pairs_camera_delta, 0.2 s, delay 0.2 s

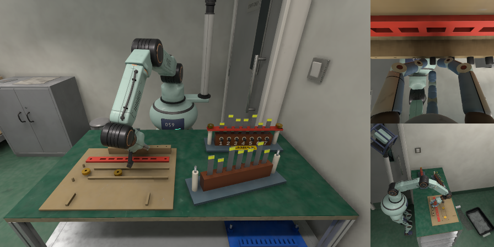R -204 83 754, -1 18 98, -86 -50 8, 24, tips 0 -20 147, 17 10 146, -17 10 147. Base. Camera 493, 0 -88 -47

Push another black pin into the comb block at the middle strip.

position x=+0 y=+4 z=+2 rotation rx=-0.1 ry=+0.0 rz=+0.0 grip=-6 thumb thumb_x=+0 thumb_y=+5 thumb_z=+0 index index_x=-4 index_y=-2 index_z=+0 middle middle_x=+5 middle_y=-3 middle_z=-1 | base forward=+0 left=+0 turn_left=+0.0
